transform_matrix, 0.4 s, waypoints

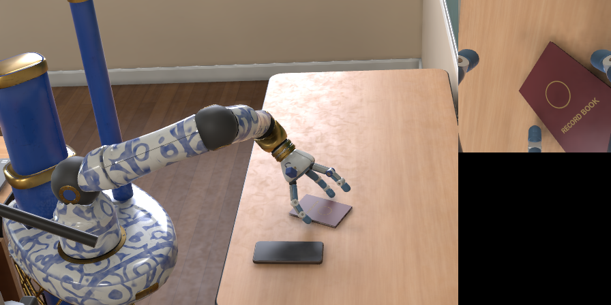R 263 547 45, 68 24 -69, -65 -24 -72, 127, tips 0 -72 147, 62 36 146, -62 36 146. Camera 1457 -483 1147, -72 46 -51, 59 80 -11
matrix: 0.339 -0.652 0.678 0.263 -0.941 -0.239 0.241 0.547 0.005 -0.719 -0.695 0.045; gripper: 0.127; thumb: 0.000 -0.072 0.147; index: 0.062 0.036 0.146; middle: -0.062 0.036 0.146

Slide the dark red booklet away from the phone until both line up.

matrix: 0.340 -0.652 0.678 0.263 -0.941 -0.239 0.241 0.547 0.005 -0.719 -0.695 0.035; thumb: 0.000 -0.071 0.147; index: 0.063 0.037 0.147; middle: -0.062 0.037 0.146
